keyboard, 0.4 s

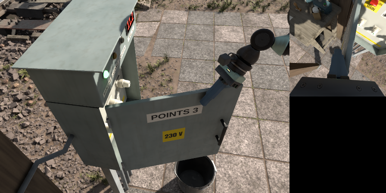R 158 556 467, -58 79 -22, -34 0 94, 0. Camera 1791, -5 74 67, 100 7 0

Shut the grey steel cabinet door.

> a26 w89 e11
